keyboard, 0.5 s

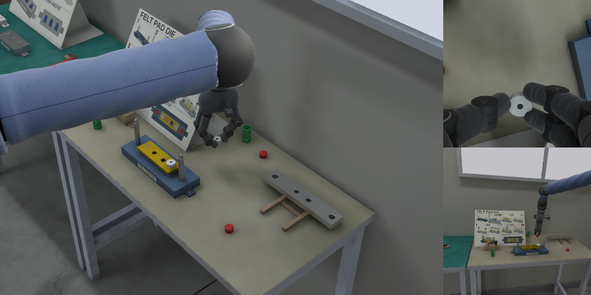R -8 1118 1433, -1 100 4, -95 1 -32, 13, tips 0 -18 177, 15 16 177, -15 19 178. Base. Camera 1221, 0 63 78, 100 0 0

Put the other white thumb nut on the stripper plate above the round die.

> a98 r9 w14 q20 x13
